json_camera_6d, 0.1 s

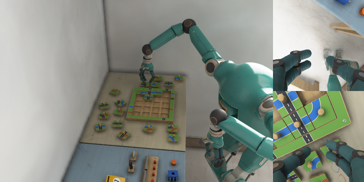R 75 -73 2111, 2 83 56, -85 -28 45, 27, tips 0 -23 146, 12 22 147, -12 22 147. L 351 305 1421, 2 83 55, -37 -51 78, 27, tips 0 23 145, 12 -21 146, -12 -21 146. Base. Camera 1199, -2 -83 -56
{"right": {"position": [0.075, -0.073, 2.111], "rotation": [-0.528, 0.481, -0.700, -0.849, -0.281, 0.447], "gripper": 0.027, "thumb": [0.000, -0.023, 0.146], "index": [0.012, 0.022, 0.147], "middle": [-0.012, 0.022, 0.147]}, "left": {"position": [0.351, 0.305, 1.421], "rotation": [-0.928, 0.223, -0.297, -0.371, -0.506, 0.779], "gripper": 0.027, "thumb": [0.000, 0.023, 0.145], "index": [0.012, -0.021, 0.146], "middle": [-0.012, -0.021, 0.146]}, "base": [0.000, 0.000, 0.000]}

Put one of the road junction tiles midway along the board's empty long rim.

{"right": {"position": [0.066, -0.085, 2.151], "rotation": [-0.299, 0.539, -0.787, -0.954, -0.150, 0.260], "gripper": 0.027, "thumb": [0.000, -0.023, 0.146], "index": [0.012, 0.022, 0.147], "middle": [-0.012, 0.022, 0.147]}, "left": {"position": [0.351, 0.305, 1.421], "rotation": [-0.928, 0.223, -0.297, -0.371, -0.506, 0.779], "gripper": 0.027, "thumb": [0.000, 0.023, 0.145], "index": [0.012, -0.022, 0.146], "middle": [-0.012, -0.022, 0.146]}, "base": [0.000, 0.000, 0.000]}
